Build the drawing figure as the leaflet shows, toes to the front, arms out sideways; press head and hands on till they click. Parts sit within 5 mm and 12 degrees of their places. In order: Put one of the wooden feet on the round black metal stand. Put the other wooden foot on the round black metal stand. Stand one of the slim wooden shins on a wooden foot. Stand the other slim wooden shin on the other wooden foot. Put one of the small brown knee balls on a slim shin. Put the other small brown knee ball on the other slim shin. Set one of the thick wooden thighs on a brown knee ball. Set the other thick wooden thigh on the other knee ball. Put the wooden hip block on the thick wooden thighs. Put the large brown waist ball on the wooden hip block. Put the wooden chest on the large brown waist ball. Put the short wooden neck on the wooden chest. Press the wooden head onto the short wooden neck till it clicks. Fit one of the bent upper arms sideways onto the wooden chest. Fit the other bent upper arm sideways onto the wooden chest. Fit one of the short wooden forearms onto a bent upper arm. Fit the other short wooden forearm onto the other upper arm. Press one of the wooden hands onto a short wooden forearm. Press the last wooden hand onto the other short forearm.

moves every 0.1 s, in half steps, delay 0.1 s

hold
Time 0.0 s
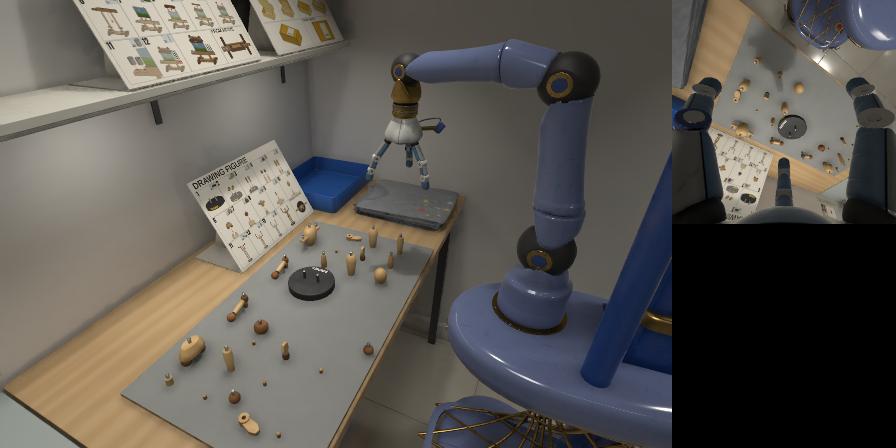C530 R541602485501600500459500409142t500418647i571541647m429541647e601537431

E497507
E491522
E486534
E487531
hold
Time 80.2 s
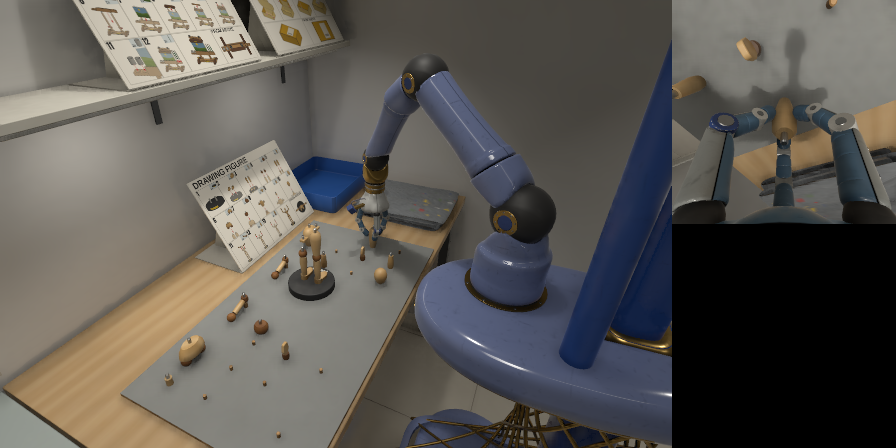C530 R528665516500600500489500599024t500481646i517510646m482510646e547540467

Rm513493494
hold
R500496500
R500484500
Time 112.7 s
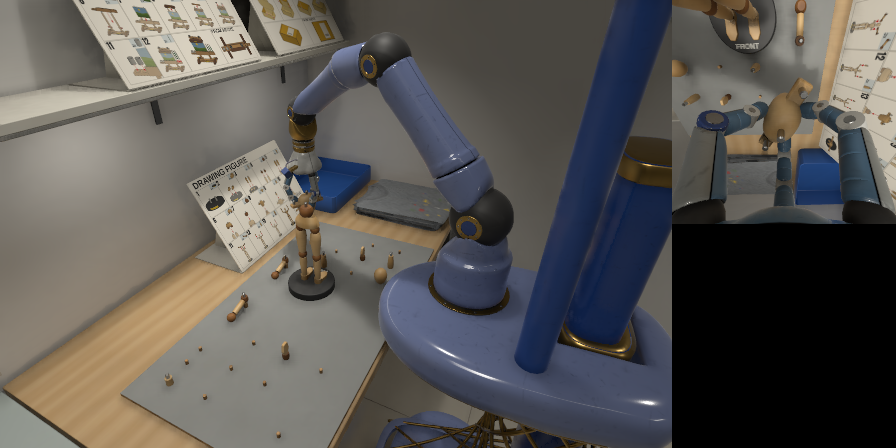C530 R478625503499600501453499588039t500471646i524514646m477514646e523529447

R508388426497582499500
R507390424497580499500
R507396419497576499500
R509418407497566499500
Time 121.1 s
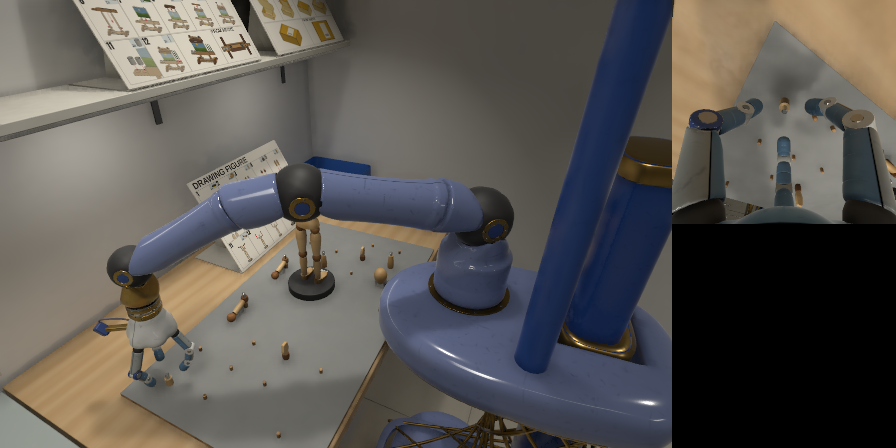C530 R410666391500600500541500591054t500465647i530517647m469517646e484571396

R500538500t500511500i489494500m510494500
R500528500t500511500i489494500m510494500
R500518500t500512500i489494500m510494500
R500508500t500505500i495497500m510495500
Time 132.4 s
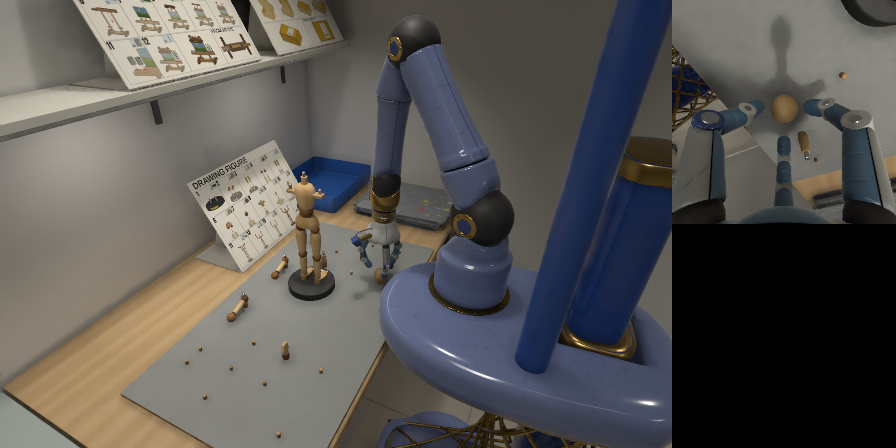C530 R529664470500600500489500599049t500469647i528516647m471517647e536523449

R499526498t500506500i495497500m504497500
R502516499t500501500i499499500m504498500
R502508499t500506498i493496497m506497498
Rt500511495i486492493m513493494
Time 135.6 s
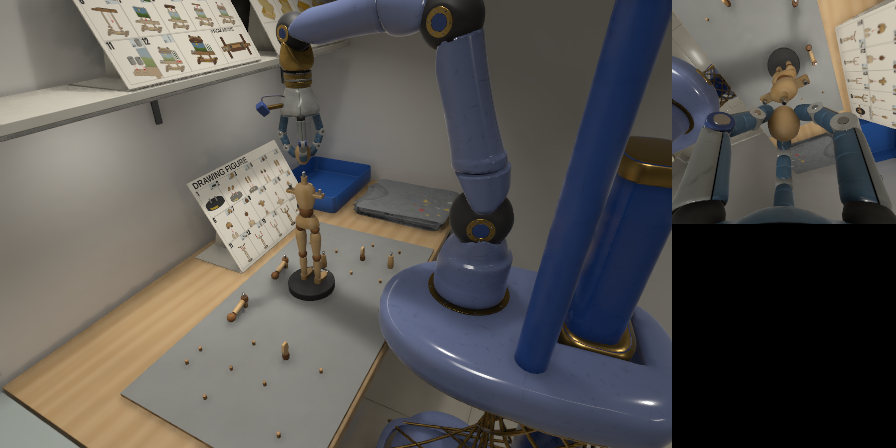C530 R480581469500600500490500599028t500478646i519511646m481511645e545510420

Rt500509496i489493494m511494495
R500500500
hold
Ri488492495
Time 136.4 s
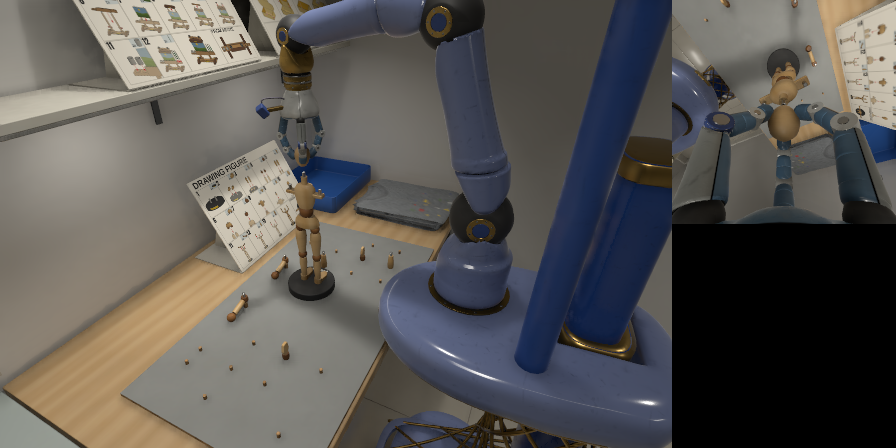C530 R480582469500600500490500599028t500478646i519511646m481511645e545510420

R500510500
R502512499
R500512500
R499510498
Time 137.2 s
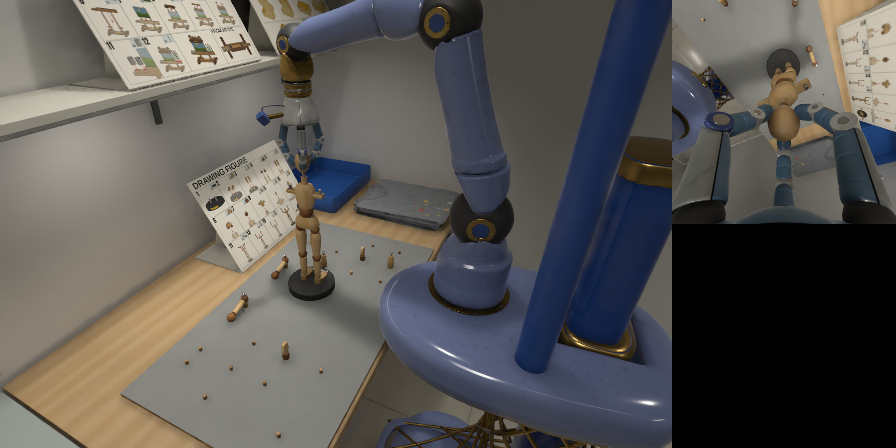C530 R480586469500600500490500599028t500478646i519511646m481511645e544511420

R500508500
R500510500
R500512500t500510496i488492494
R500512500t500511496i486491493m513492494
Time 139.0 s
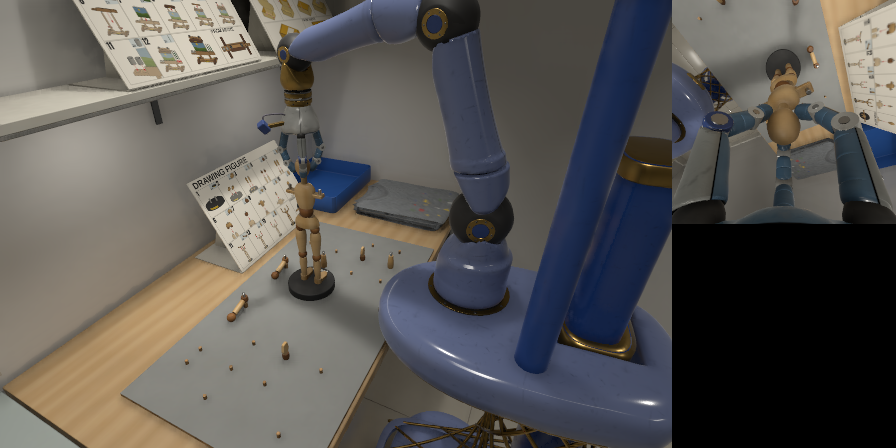C530 R480590469500600500490500599030t500477646i520511646m480511645e543511420

R500474500t500493500i507504500m493504500
R500454500t500494501i506504501m494504501
R496438497500496500500t500496501
R471432488500476500500
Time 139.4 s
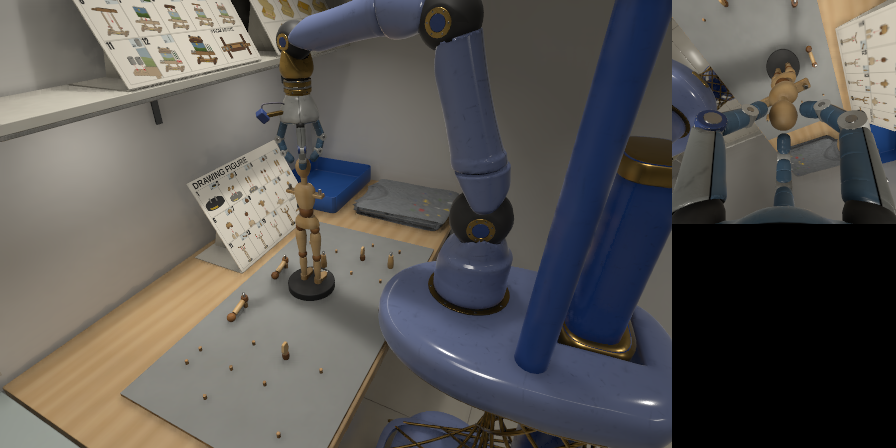C530 R480583469500600500489500599044t500470646i526515646m474515646e544510420

R444444476500454500500t500499500i501501500
R426500467500436500500t500499500i501501500m499500501
R423558466500426500500
R430586472500420500500
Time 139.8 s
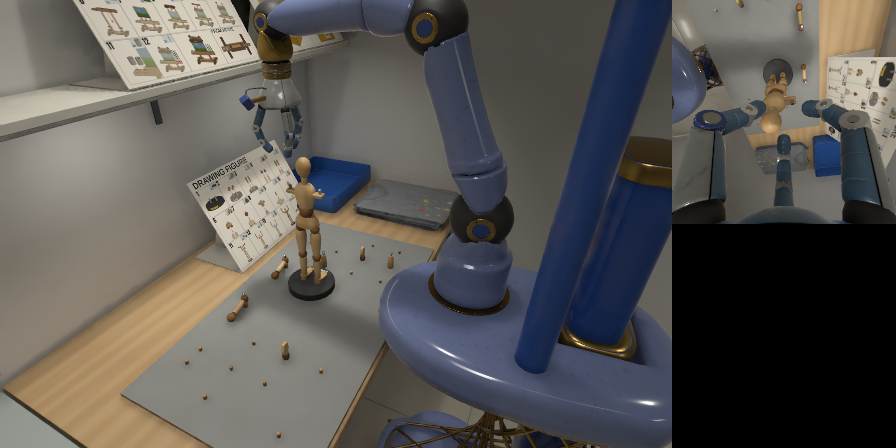C530 R468577464500600500455500589048t500468647i527516646m472516646e539512421

R438588474500420500500
R445586477500420500500
R447584478501418502500
R450582479501418502500
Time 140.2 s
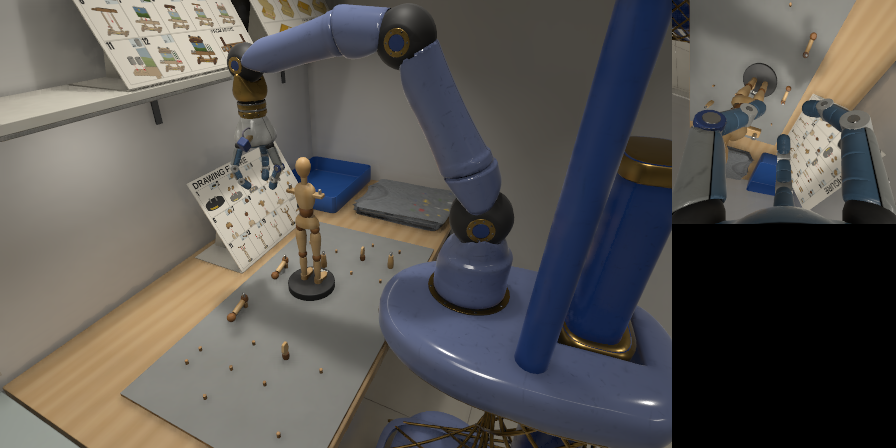C530 R454597458501600500410501543048t500468647i528516646m472516647e526518424

R452580478501420502500
R450580479499420503500
R450580479499420503500
R451584481501420502500
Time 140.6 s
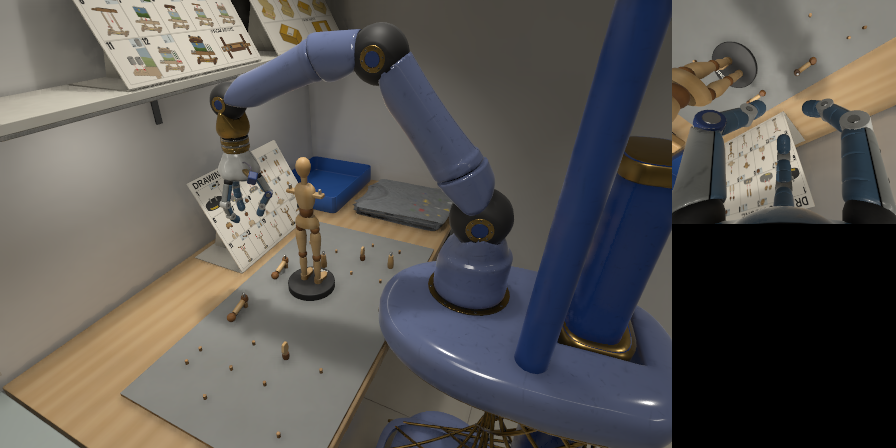C530 R445612454500600499400500493048t500468647i528516646m472516647e519523427

R453590480501420502500
R456598481501420502500
R462608484501422502500
R471616488501428502500
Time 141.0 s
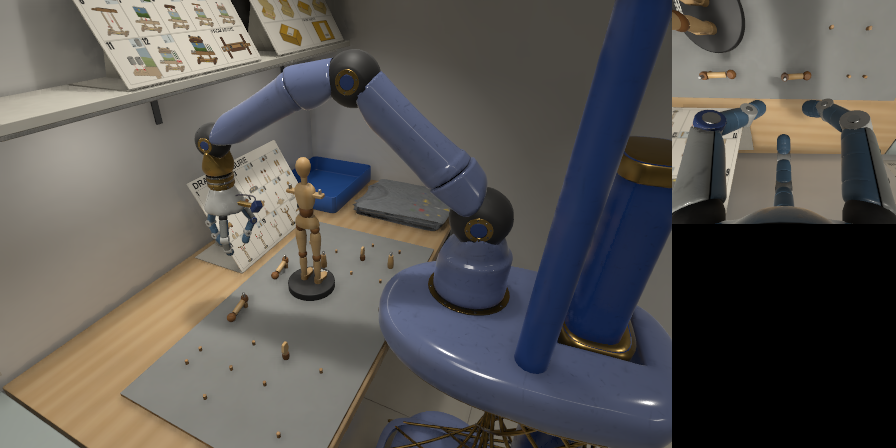C530 R435635450501600500425501434048t500468647i528516646m472516647e505537432

R482616492501438502500
R491590496501458502500
R497560499501478502500
R500532500501490502500
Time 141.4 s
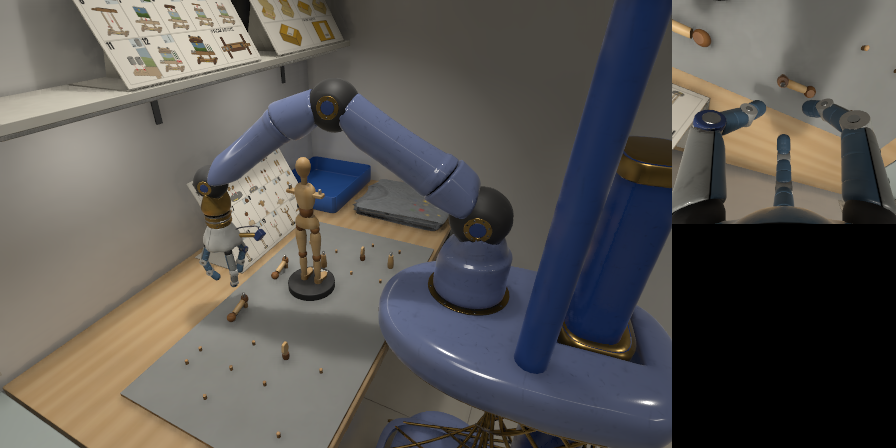C530 R432653449501600500450500414048t500468647i528516646m472516647e499545436

R500516500
R500504500
hold
hold
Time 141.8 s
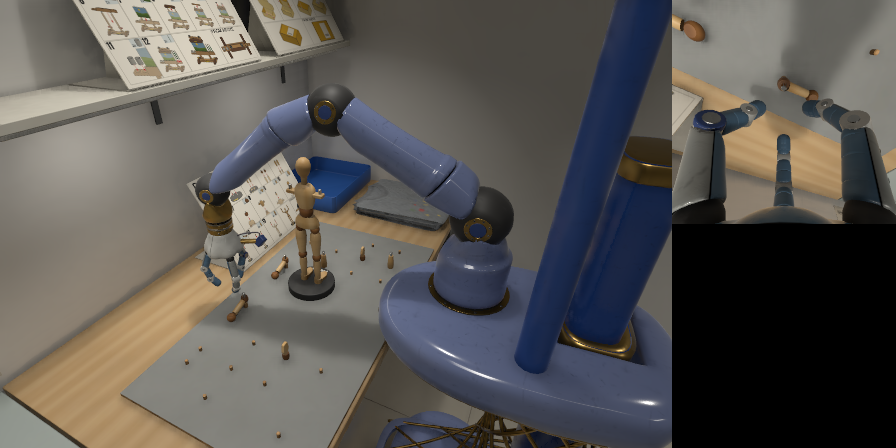C530 R432656449500600500452500412048t500468647i528516646m472516647e498548436

hold
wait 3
R514512501500498500500t500506500i496497500m506497500
R528524501500496500500t500511500i491494500m510494500
R530532502500496500500t500512500i490494500m511494500
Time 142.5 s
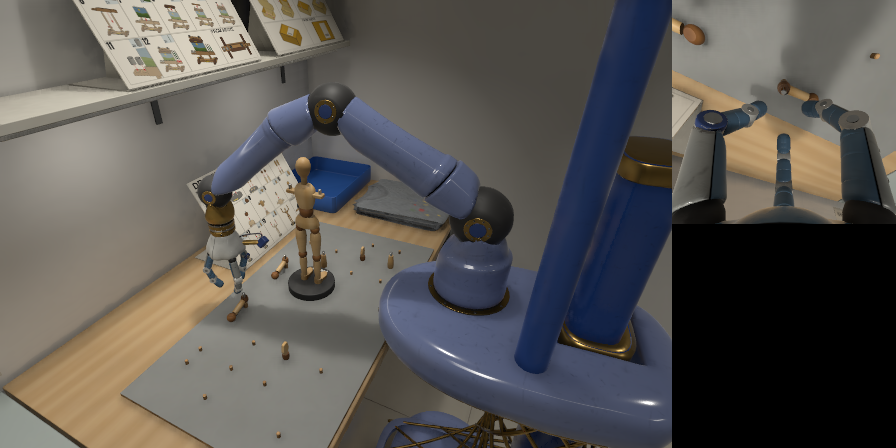C530 R434658449500600500453500412042t500471647i526515646m475514647e498547436

R525538500500496500500t500512500i490494500m512494500
R516546500t500506500i490494500m506497500
R507548501t500505500i496498500m506497499
R502538499t500504500i495498500m504498499
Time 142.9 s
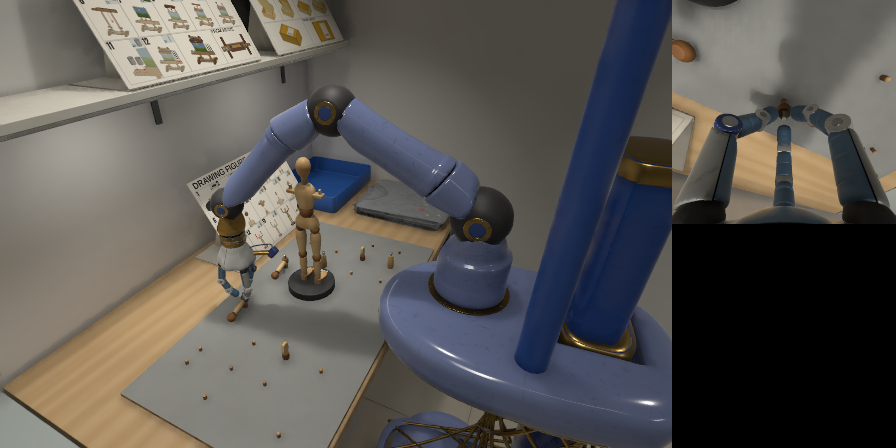C530 R438666449500600500455500411016t500484647i514508647m486508647e498548438

R499522498t500504499i496498498m506497498
R502512499t500508496i490494495m510494495
Rt500512493i485491490m515491491
Ri485492491
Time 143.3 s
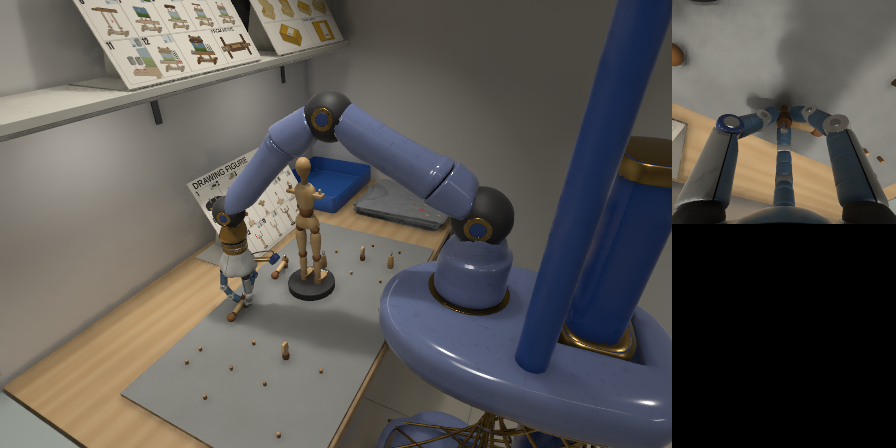C530 R438670449500600500455500411015t500485647i514508647m487508647e497551438

Ri486492492
Rm514492493
hold
R500502500
R500490500
R502474499
R507452496
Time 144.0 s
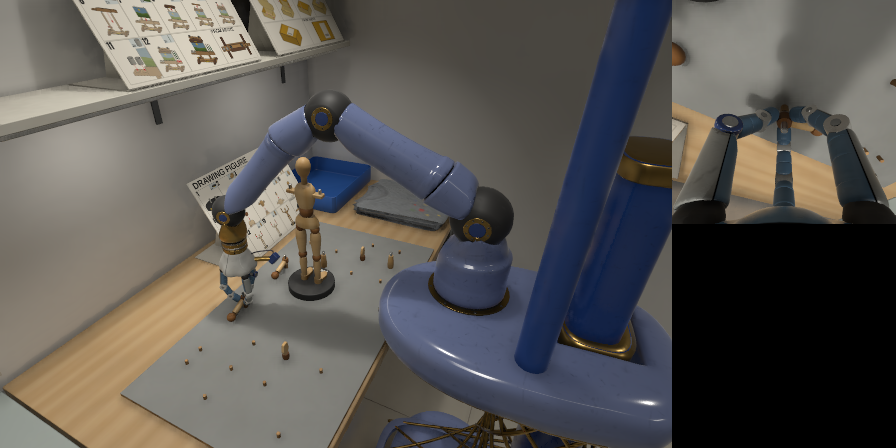C530 R438669449500600500455500411015t500485646i514508646m487507647e497551438

R517436493500502500500
R536418487500512500500
R559406482500522500500
R576400477499532498500i486491492m515493492
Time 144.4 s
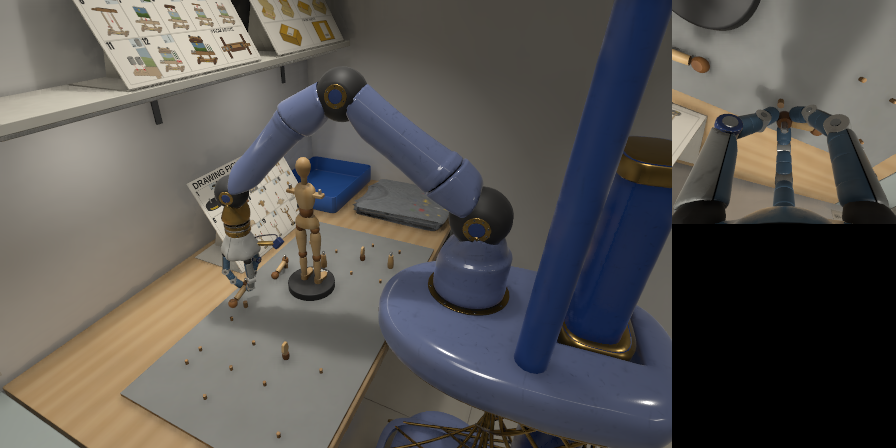C530 R444654447500600500450500414015t500485646i514508646m487507647e503541436

R582402474499540498500
R583404473499544498500
R583404474497548499500
R584404475497552499500
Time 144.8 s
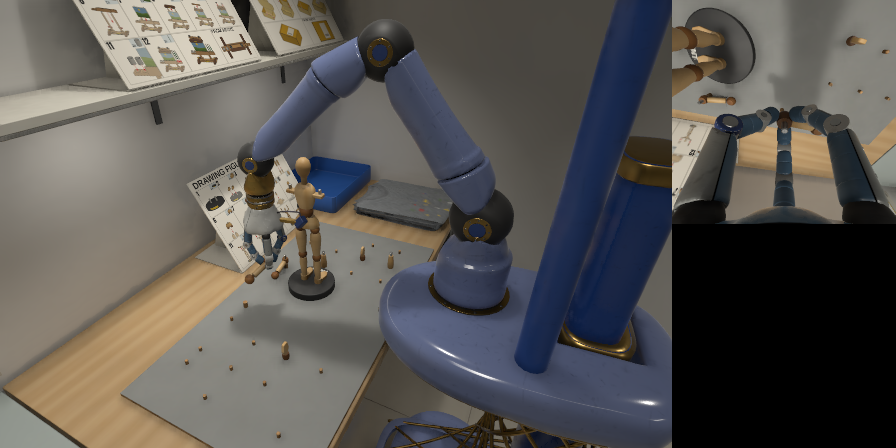C530 R461634442499600501427500431015t500485646i514508646m487508647e521522428

R584406475498556496500
R583406473498556496500
R583404474498558496500
R586404474499558498500
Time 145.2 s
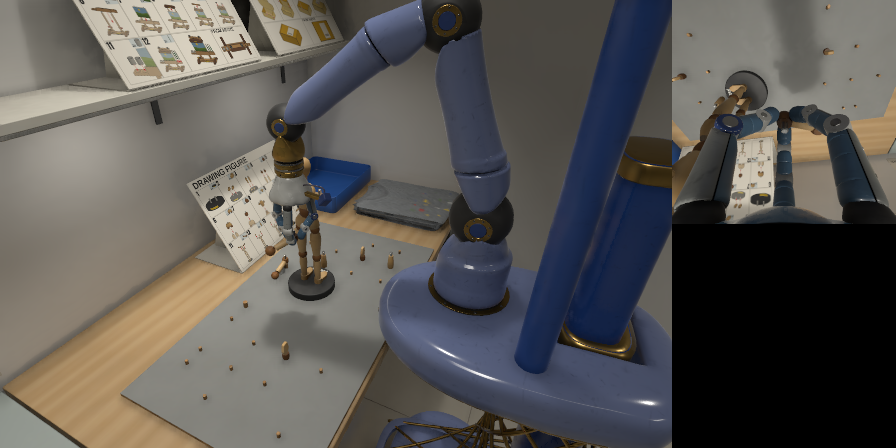C530 R478614436498600501406499465015t500485646i514508646m487508647e543510418

R584406480499556498500
R584408500496554497500
R580414527496554497500
R564438568499550498500
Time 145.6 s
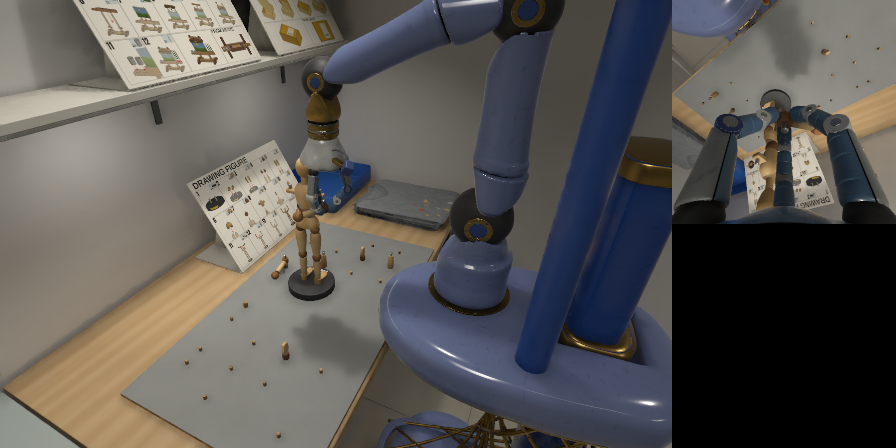C530 R497593435498600500400498510015t500485646i514508646m487508647e572507407

R545464601499546498500
R528484619498542496500
R518496618501536497500
R512500591502524499500
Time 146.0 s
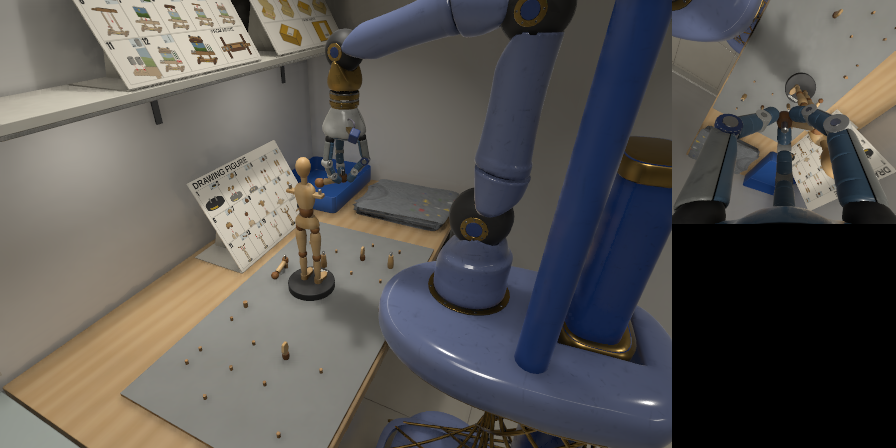C530 R504588454498600499407499536015t500485646i514508646m487508647e571507407

R508500562502514499500
R505500534
R501502518502504499500
hold
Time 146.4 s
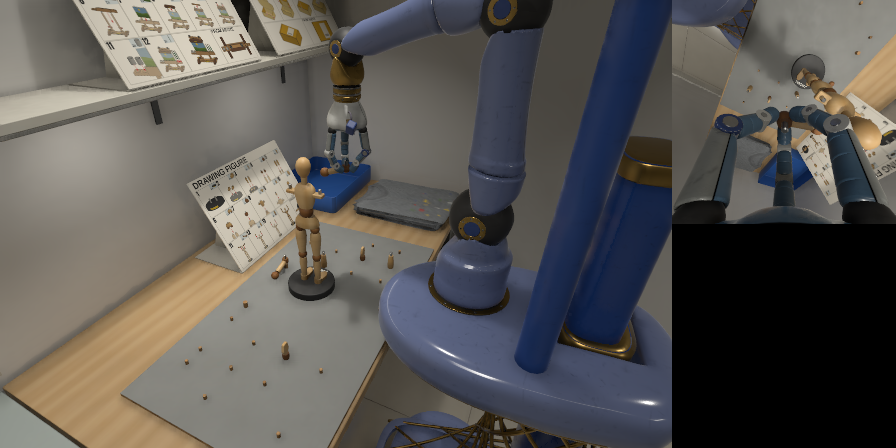C530 R506588466499600500411499545015t500485646i514508646m487508647e565507412

hold
hold
hold
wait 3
R498502488
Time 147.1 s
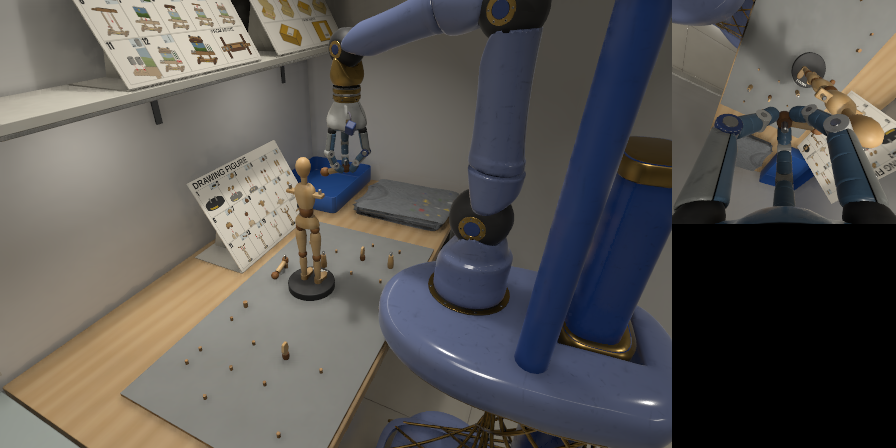C530 R506588466499600500411499545015t500485646i514508646m487508647e565507412

R493504474
R490506464
R488510465
R491514471
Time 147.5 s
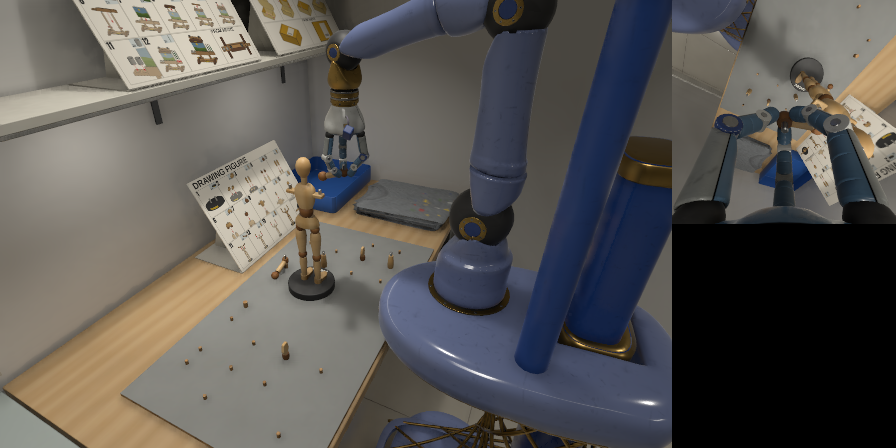C530 R504589461499600501411499545015t500485646i514508646m487508647e566507411

R494516480
R495514491
R497510499
R497508504
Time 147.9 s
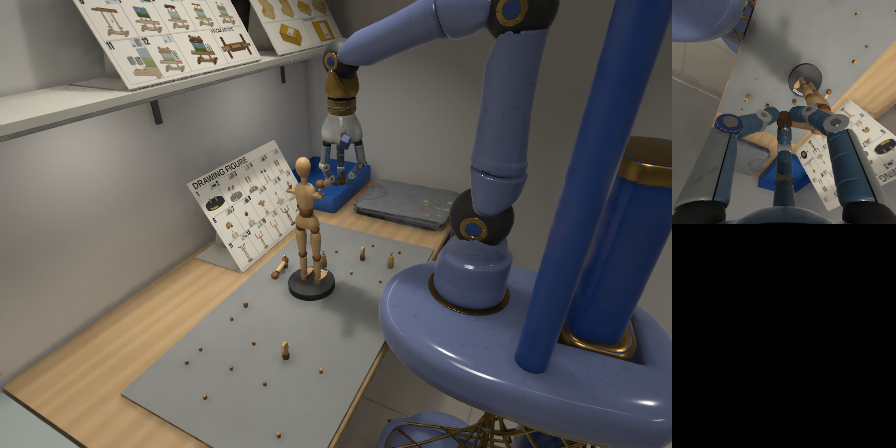C530 R503592457499600501411499545015t500485646i514508646m487508647e566507410

R498506505
R497506504
R497506504
R498508501
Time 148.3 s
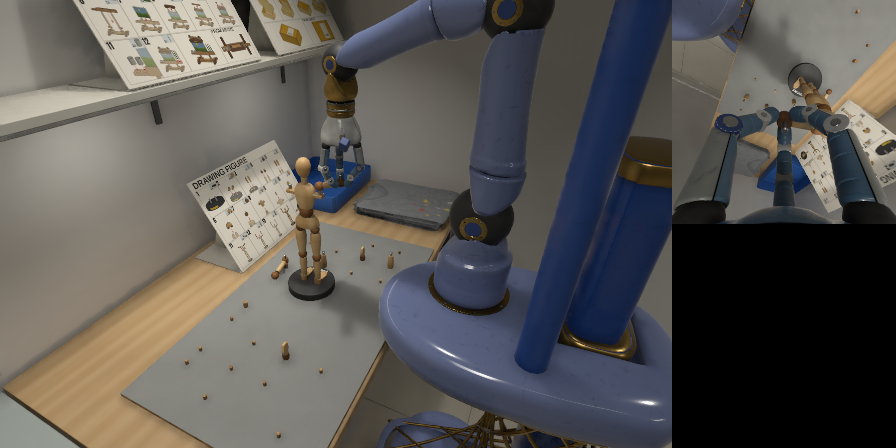C530 R502594458499600500411499545015t500485646i514508646m487508647e565507411

R500510500
R500512500
R500512500
R502508499t501511495i486492492
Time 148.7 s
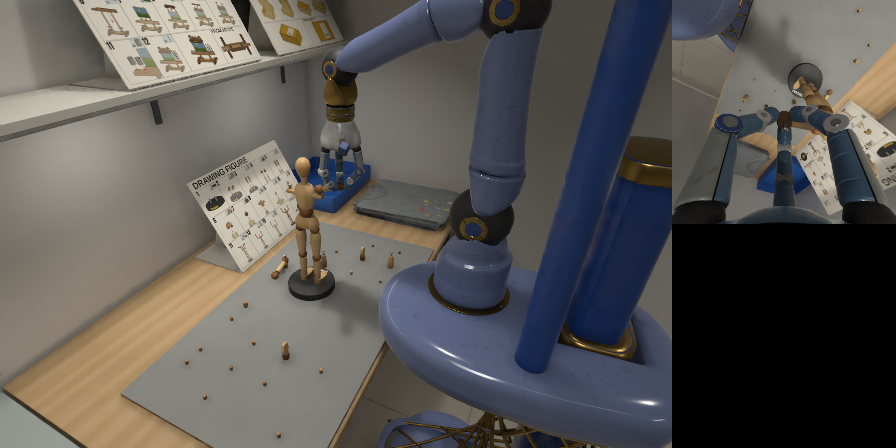C530 R502596458499600500411499545015t500485646i514508646m487508647e564507411

hold
R500500500
hold
Rt501508496i490494494m511494494
R500498500t500503499i496498498m504498498
Rt500499500i501500500m499500500
R500496500t500499500i501500500m499501500
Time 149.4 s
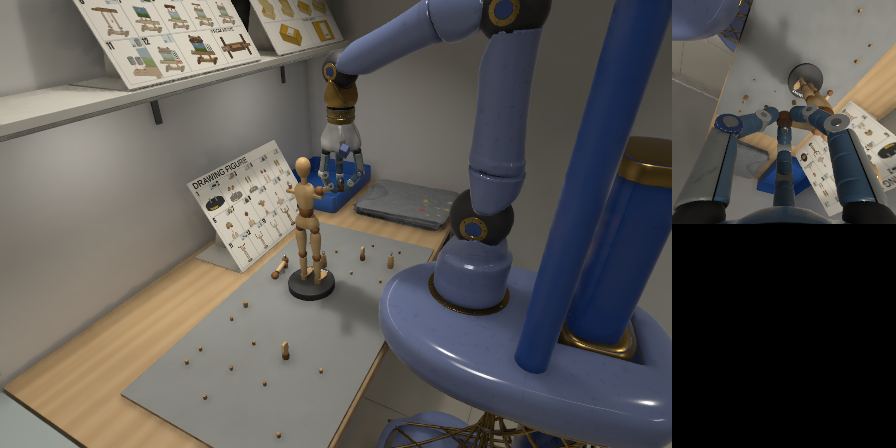C530 R502597458499600500411499545015t500484647i515508647m487508647e564507412

R500496500t500498500i501501500m499501500
R500496500t500498500i502501500m498501500
R500494500t500495500i504503500m494503500
R500486500t500490500i509505500m490505500
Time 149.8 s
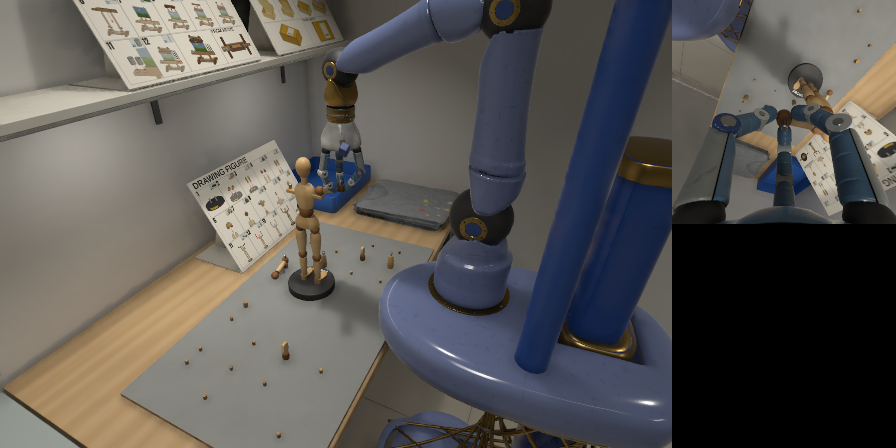C530 R502596458499600500411499545020t500482647i516509647m485509647e565507411

R500476500i507504500
R500466500
R500460500500498500500
R500462500i501501500
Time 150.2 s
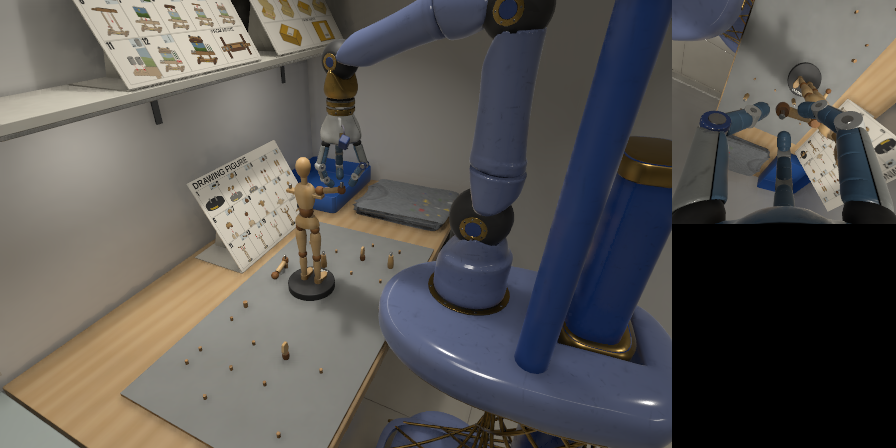C530 R502590458499600501411499545039t500472647i524513647m476514647e566507410

R500468500
R500482500
hold
hold
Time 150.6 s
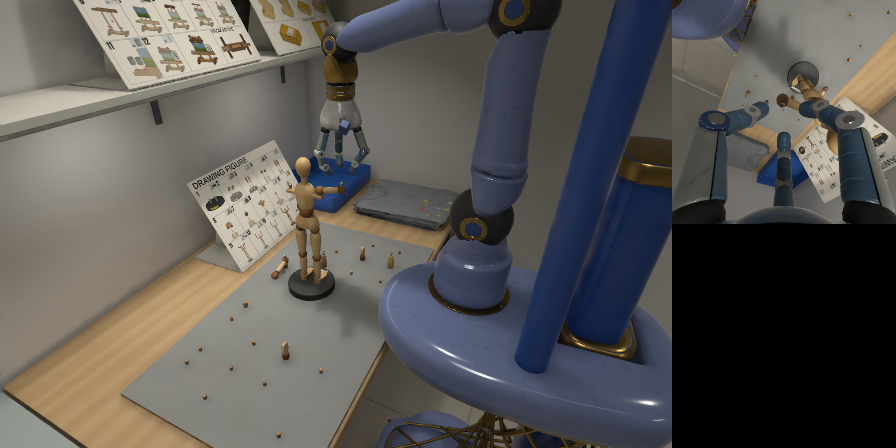C530 R502585458499600501410499544041t500472647i525514647m475514647e567507410

hold
B499495500
B498487500
B496478500
B495469500
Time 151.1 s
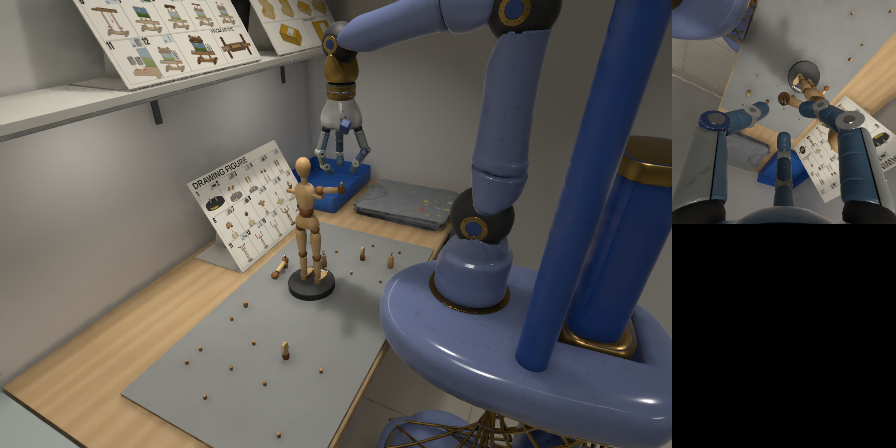C530 R503585460499600501410499544041t500472647i525514647m475514647e568507412

B493462501
B493456501
B492453501
B492451500
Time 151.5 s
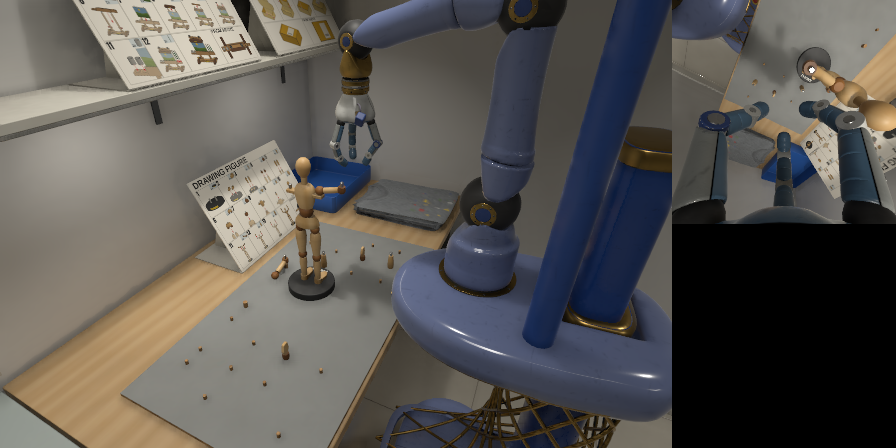C530 R512585473499600501410499544041t500472647i525514647m475514647e577507425

B491452500
B492454501
B493458501
B494464500
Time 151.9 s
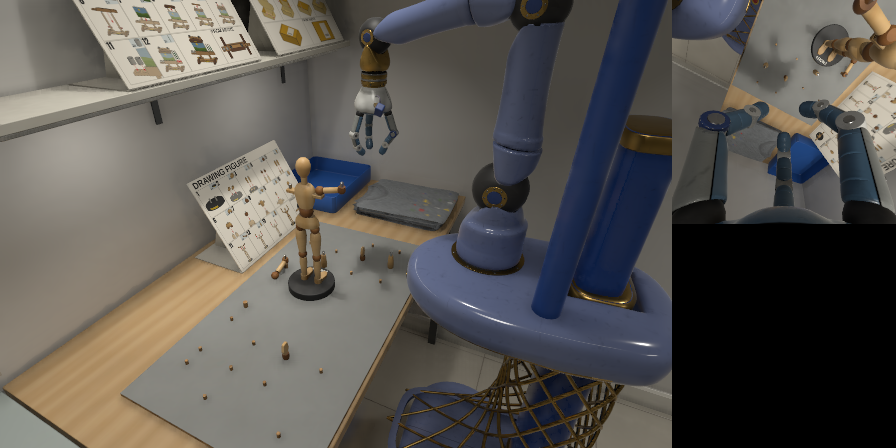C530 R523585490499600500410499544041t500472647i525514647m475514647e588507442

B495472500
B497482500
B499491500
hold
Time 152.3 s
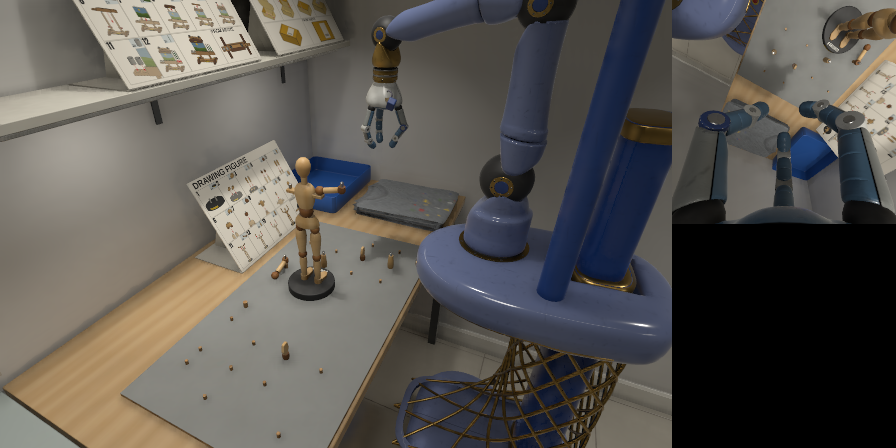C530 R530585500499600500410499544041t500472647i525514647m475514647e595507452

hold
hold
R477518508500492500500
R451538515499484498500
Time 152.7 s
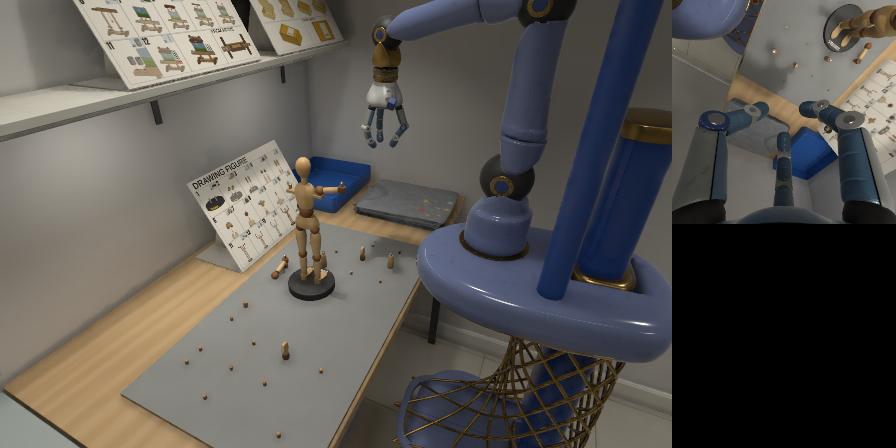C530 R530585501499600500410499544041t500472647i525514647m475514647e595507453

R426558523499472498500
R410570527499460498500
R403578531499452498500
R401582530499446498500
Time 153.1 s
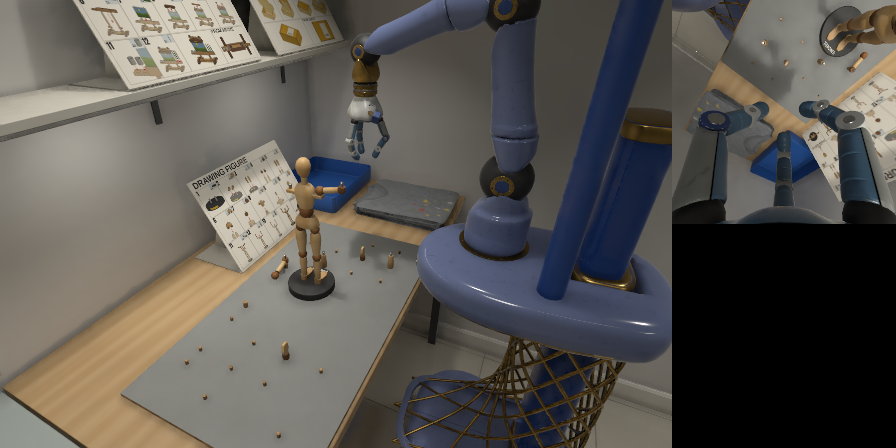C530 R517596505501600499403501526041t500472647i525514647m475514647e580509461

R401582523497440499500
R402582511497436499500
R402584500496434500500
R403584484496432500500
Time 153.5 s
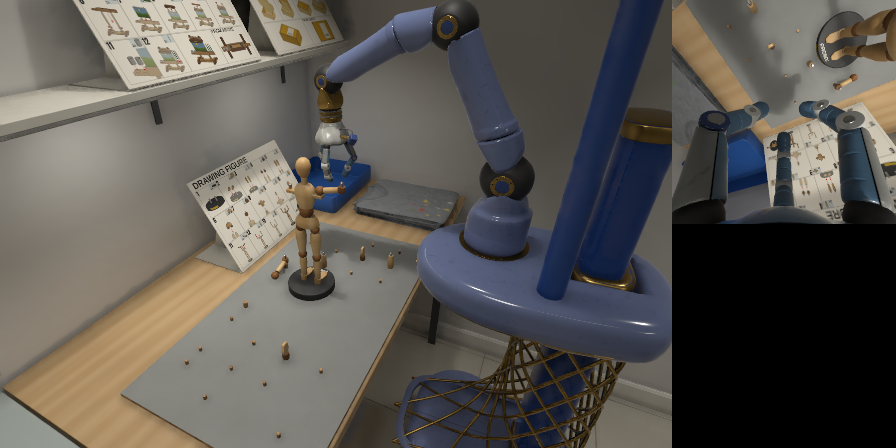C530 R496613510504600498401504484041t500472647i525514647m475514647e558518473

R406582468496434500500
R409582456496436500500
R411582448494440501500
R415582446495444503500
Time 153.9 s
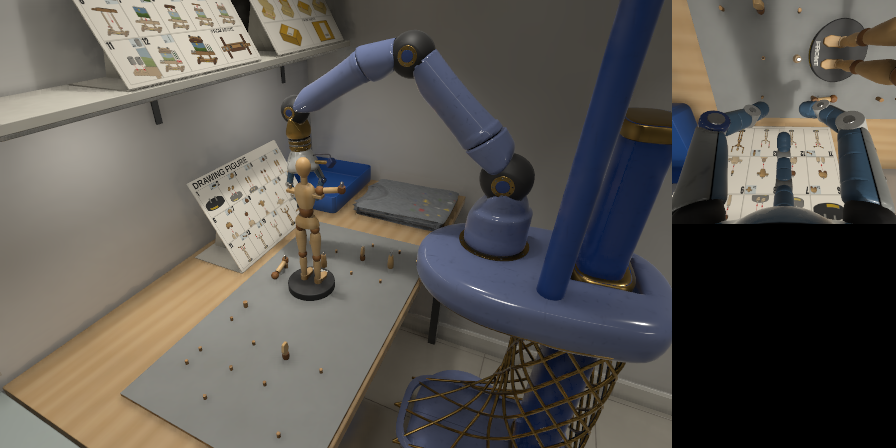C530 R474633503508600496423504436041t500472647i525514647m475514647e536537481

R420582447495452503500
R427580453496462502500
R448566466496474502500
R473546483499486503500
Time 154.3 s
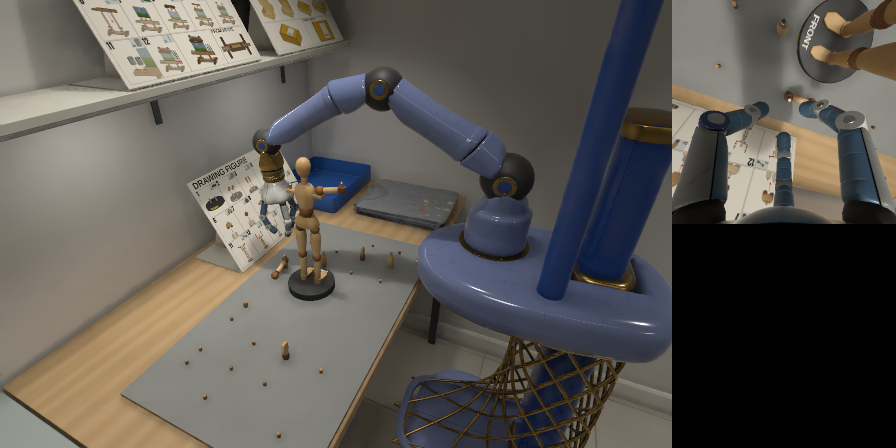C530 R460648494510599494445501416041t500472647i525514647m475514647e525550481

R490526494
R495512496
R497504499
hold
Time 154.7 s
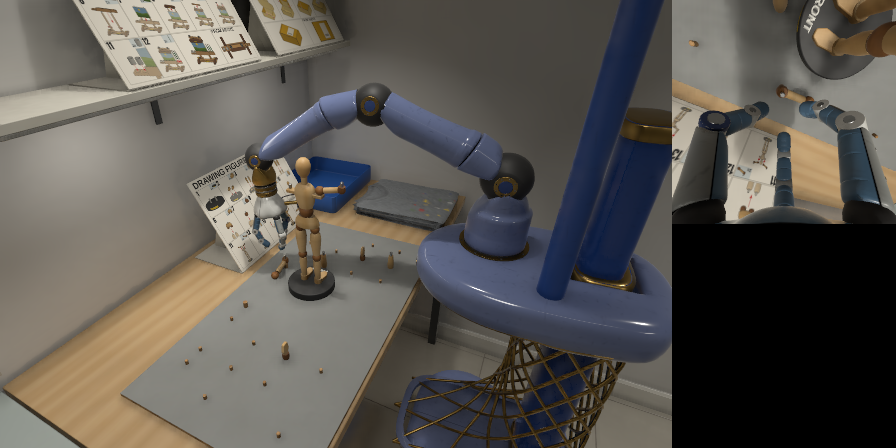C530 R456655491510599495451500413041t500472647i525514647m475514647e521556480

hold
hold
hold
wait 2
R510512497500496500500
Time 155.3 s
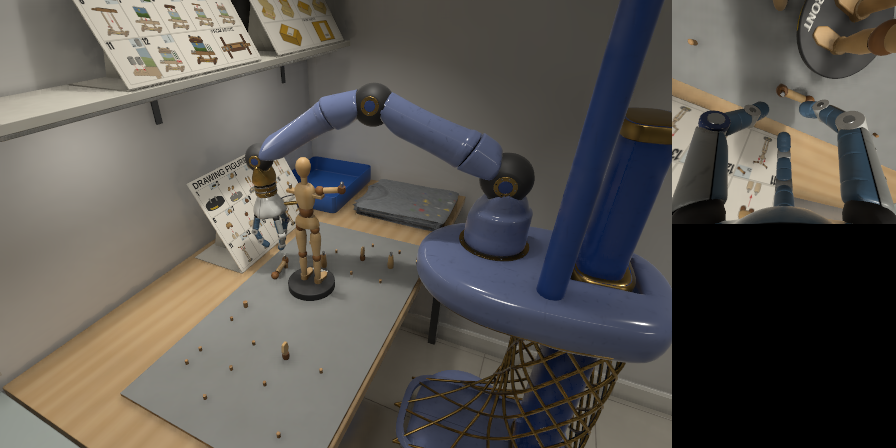C530 R456655491509599495451500413041t500472647i525514647m475514647e522556480

R519526497500494500500
R521536498500494500500
R518538500498496501500
R510526502
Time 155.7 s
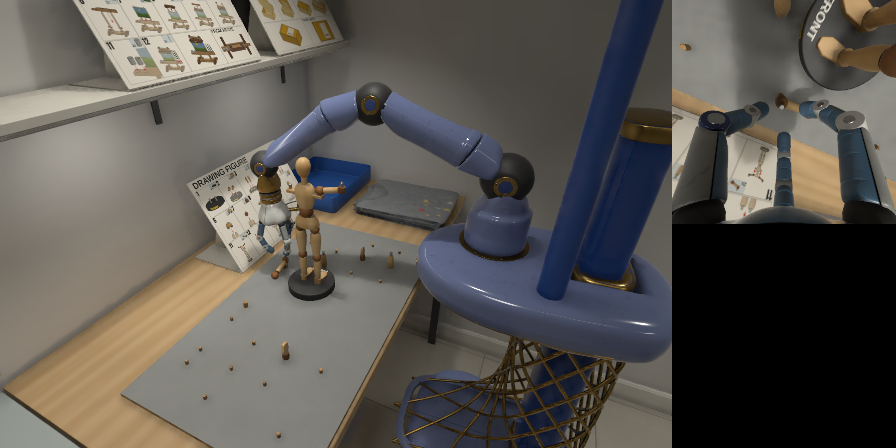C530 R459661491509599495454500411041t500472647i525514647m475514647e522556481

R504508500500498500500
hold
R500498500
R501504502t500504500i497498500m504498500
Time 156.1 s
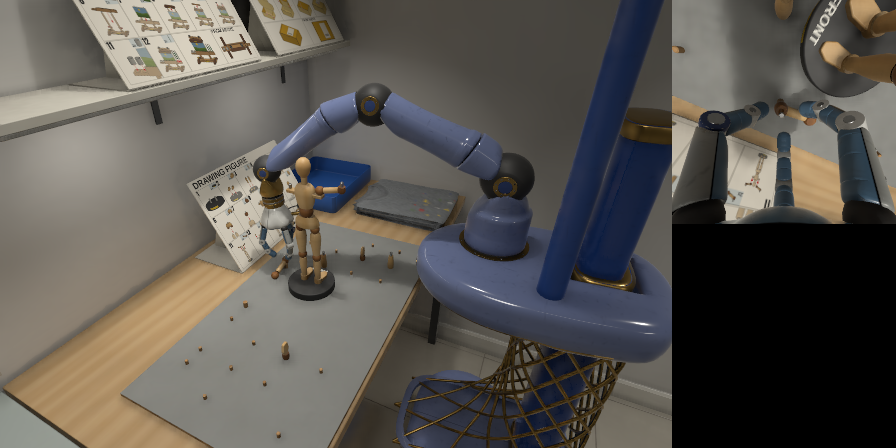C530 R460663490509599495455499411041t500472647i525514647m475514647e522557481

R501524502t500509500i492496500m509495500
R502542499t500513500i489494500m512493500
R500540500t500512500i489494500m511494500
R500524500t500504498i495497498m505497497
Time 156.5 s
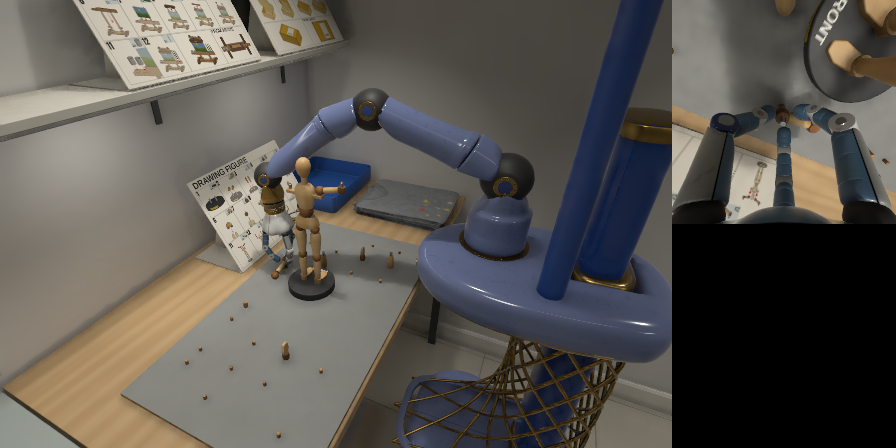C530 R460669491510599495455499411018t500483647i515509647m486508648e520561482

Rt500505497i493496496m507496495
R501506497t500509495i489493493m511494493
Rt500511495i488493493m512494494
Rt500510495
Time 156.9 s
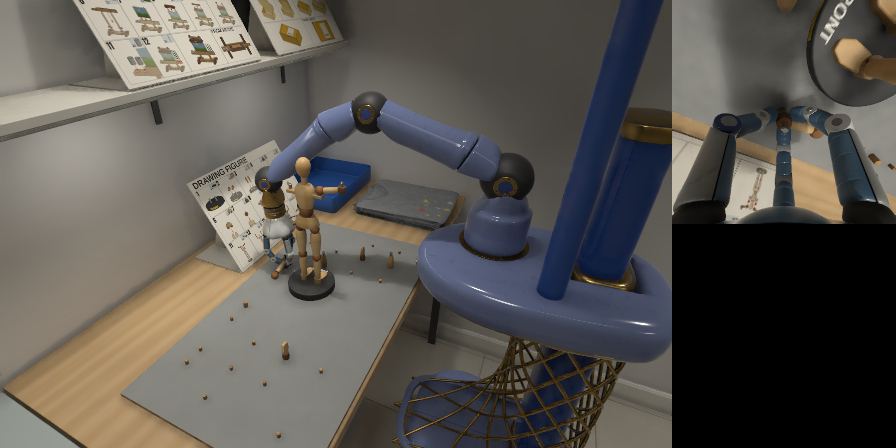C530 R460671491509599495455499411015t500484646i514508646m488507645e520561482

hold
hold
R500486500m511495495
R500468500
R500450500
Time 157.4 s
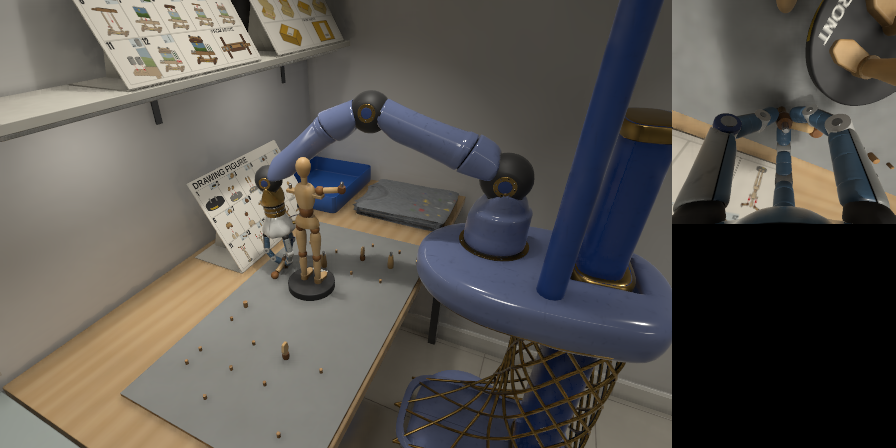C530 R460669491509599495455499411015t500484646i514508646m487507646e520561482

R500434500500498500500
R500408500500486500500
R502386499501474502500
R502376499501462502500
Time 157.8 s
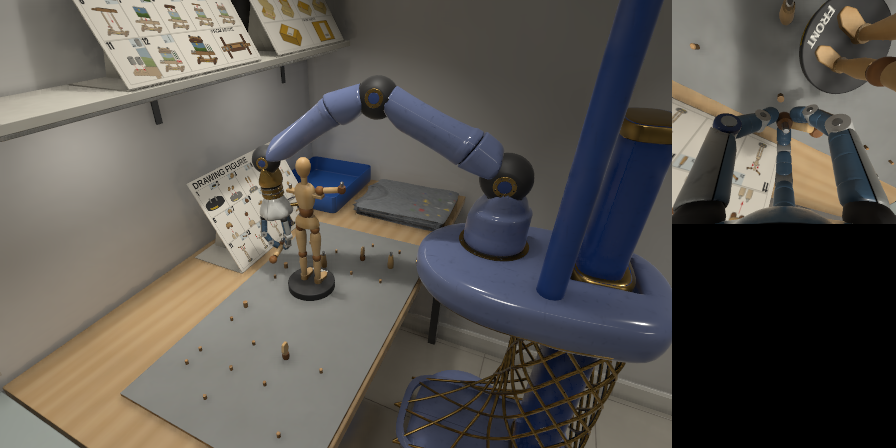C530 R460653491509599495461499408015t500484646i514508646m488507646e524553481

R502374499500454500500
R500374500500446500500
R502374499500442500500
R502372499500438500500
